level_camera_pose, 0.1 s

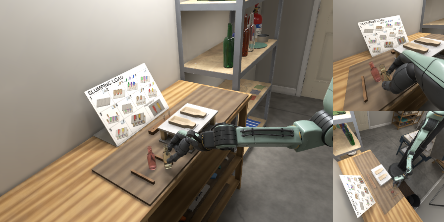R -49 615 710, -70 71 -8, -14 -2 99, 12, tips 19 34 149, 20 79 150, 8 52 81, -13 49 73. Base. Camera 697, -5 50 86, 100 10 0
R488654428430571492486498599012t500500500i500500500m500500500r500500500 B500500500

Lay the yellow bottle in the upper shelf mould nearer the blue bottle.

R489646430435575486477498597000t501514496i502487497m500500496r500501497
